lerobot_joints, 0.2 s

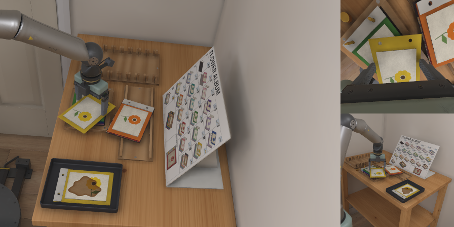R joints -20 20 -1 102 0 58 144, 501 160 54, 0 -1 -100, 82 -57 0, 105. Torso joints 331. Camera 633 -842 1093, 10 69 -72, 99 -1 13
{"j1.pos": -19.9, "j2.pos": 19.7, "j3.pos": -0.7, "j4.pos": 102.4, "j5.pos": -0.1, "j6.pos": 58.1, "j7.pos": 143.7, "grip.pos": 96, "t1.pos": 330.5}

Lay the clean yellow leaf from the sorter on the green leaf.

{"j1.pos": -19.9, "j2.pos": 20.3, "j3.pos": -0.7, "j4.pos": 103.3, "j5.pos": 0.0, "j6.pos": 56.5, "j7.pos": 143.7, "grip.pos": 96, "t1.pos": 330.6}
